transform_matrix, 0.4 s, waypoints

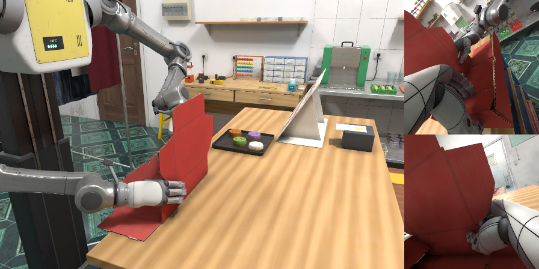R 545 -76 902, 17 87 -46, 96 -5 26, 0, tips 21 60 128, 24 73 135, 7 69 135, -12 66 131. L 454 112 904, 12 -10 -99, -44 89 -14, 53, tips 13 -17 134, 25 -85 135, 7 -87 135, -11 -87 131. Base. Camera 943 -759 1366, -38 85 -35, 91 41 -1
right matrix: -0.202 0.965 0.167 0.545 0.484 -0.050 0.874 -0.076 0.851 0.258 -0.457 0.902; gripper: 0.000; thumb: 0.021 0.060 0.128; index: 0.024 0.073 0.135; middle: 0.007 0.069 0.135; ring: -0.012 0.066 0.131
left matrix: -0.892 -0.435 0.124 0.454 -0.447 0.889 -0.096 0.112 -0.068 -0.141 -0.988 0.904; gripper: 0.053; thumb: 0.013 -0.017 0.134; index: 0.025 -0.085 0.135; middle: 0.007 -0.087 0.135; ring: -0.011 -0.087 0.131
base: 0.000 0.000 0.000

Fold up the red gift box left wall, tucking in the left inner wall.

right matrix: -0.184 0.970 0.158 0.542 0.488 -0.049 0.871 -0.075 0.853 0.237 -0.465 0.893; thumb: 0.022 0.075 0.119; index: 0.022 0.053 0.129; middle: 0.006 0.059 0.131; ring: -0.011 0.062 0.130
left matrix: -0.979 -0.197 0.047 0.468 -0.201 0.972 -0.119 0.113 -0.022 -0.126 -0.992 0.898; gripper: 0.033; thumb: 0.013 -0.024 0.133; index: 0.025 -0.081 0.135; middle: 0.006 -0.085 0.135; ring: -0.011 -0.086 0.131
